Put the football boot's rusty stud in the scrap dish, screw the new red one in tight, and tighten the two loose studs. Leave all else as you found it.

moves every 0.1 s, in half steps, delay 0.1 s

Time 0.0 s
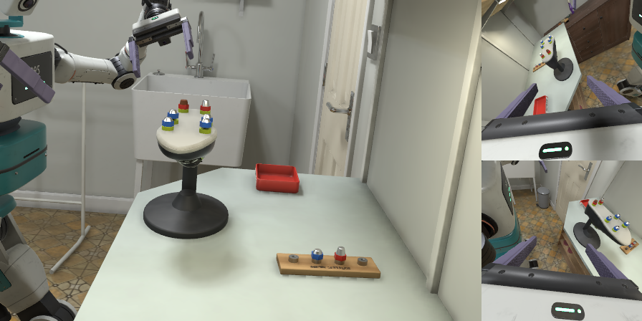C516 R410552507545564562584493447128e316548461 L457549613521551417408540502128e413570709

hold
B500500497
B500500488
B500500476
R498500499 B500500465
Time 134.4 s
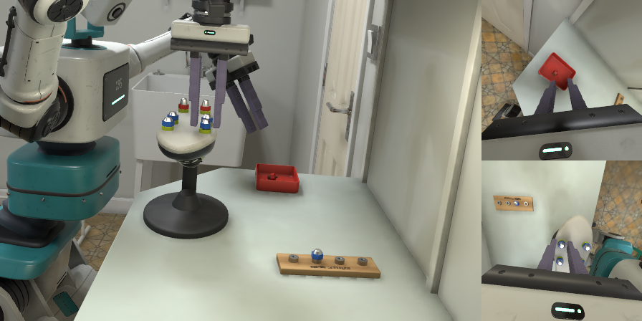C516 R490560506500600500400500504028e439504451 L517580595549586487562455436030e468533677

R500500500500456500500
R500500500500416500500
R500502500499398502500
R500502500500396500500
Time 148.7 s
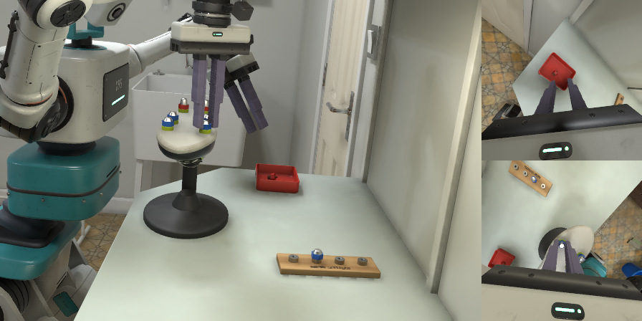C516 R490560506500600501412500453028e440505451 L517580595549586487562455436030e468533676

hold
R500498500
R500492500
R498484499500500500503
R501474496500498497500
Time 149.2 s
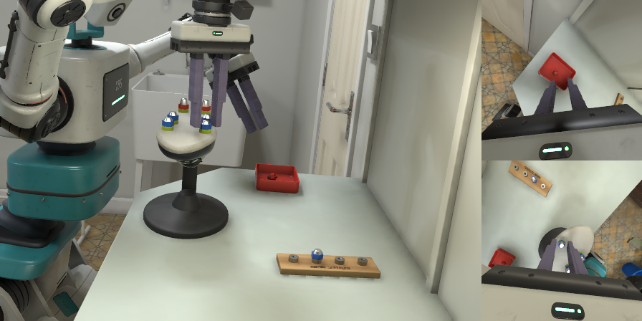C516 R490559506500600501412500453031e440505451 L517580595549586487562455436030e468533677

R505466488499492492505
R507464477497484485500
R511464462496476478504
R516462448493468468500
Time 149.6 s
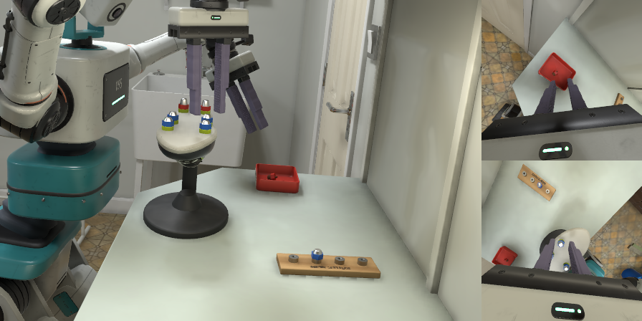C516 R491553503507600500415506447036e437505449 L518580595549586487562455436030e468533677

R520460438490462462504
R522458435487460460500e467550450
R517454435482458463506e475554455
R502452433473458474500e478540468
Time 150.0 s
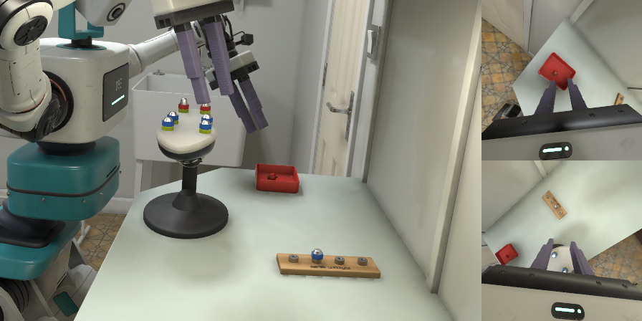C516 R495542488537593499441523422050e428517437 L517580595549586486562455436030e468533677

R485452434463460484500
R472458441460464494500
R465468451462470504500
R471478467471478506500
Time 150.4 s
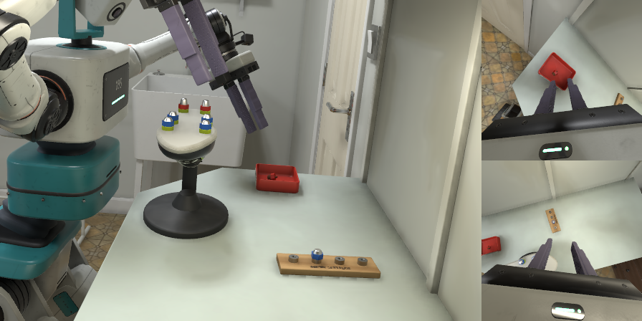C516 R492533476548587490466508406050e424519434 L517580595549586487562455436030e468533677

R480486480480488504500
R492494491492496503500
R498500499
R500502500499500502500
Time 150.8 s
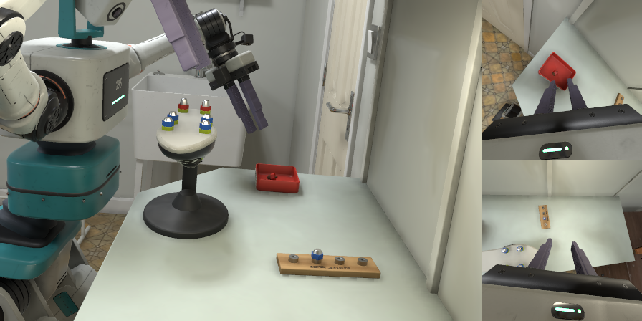C516 R488530471547587482477492403050e423519435 L517580595549586487562455436030e468533677

hold
hold
hold
hold
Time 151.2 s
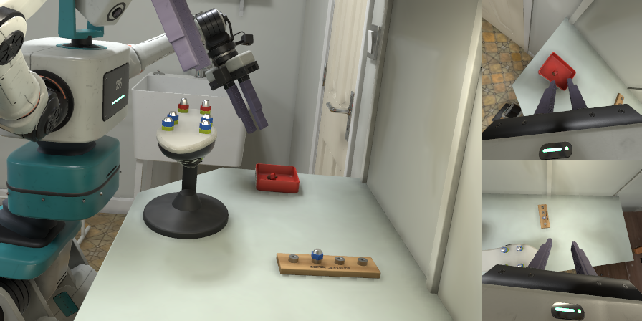C516 R488530471546587481477491403050e423518435 L517580595549586487562455436030e468533677

hold
hold
hold
hold
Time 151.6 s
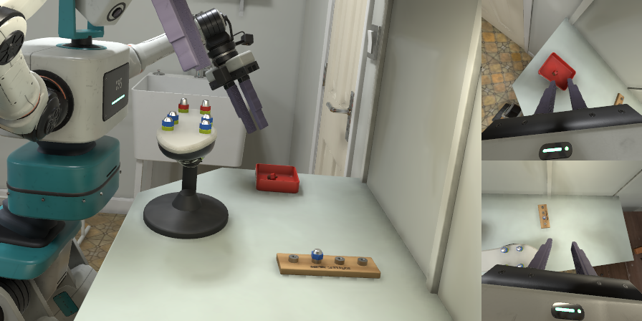C516 R488530471546587481477491403050e423518435 L517580595549586487562455436030e468533677

hold
hold
hold
hold
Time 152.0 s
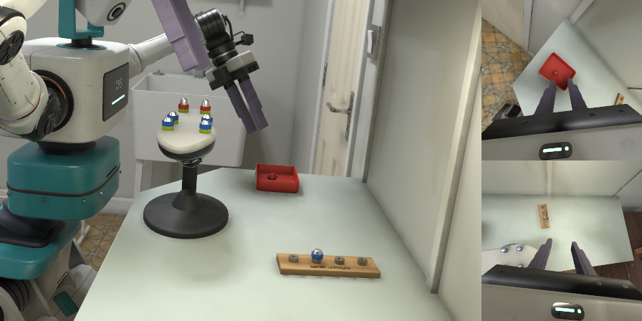C516 R488530471546587481477491403050e423518435 L517580595549586487562455436030e468533677

done
